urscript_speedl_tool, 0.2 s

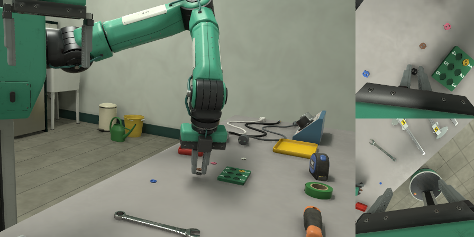R -219 29 587, 0 100 0, -86 0 -51, 110. L 73 299 830, -2 97 26, 100 0 8, 15. Camera 326, 1 20 98, 100 -6 0

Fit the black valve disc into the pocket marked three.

speedl(in_tool([0.000, 0.000, 0.000, 0.00, 0.00, 0.00]), a=5) # right
rq_move(0) # right
speedl(in_tool([0.008, 0.062, -0.046, -0.18, -0.03, 0.55]), a=5) # left
rq_move(224) # left
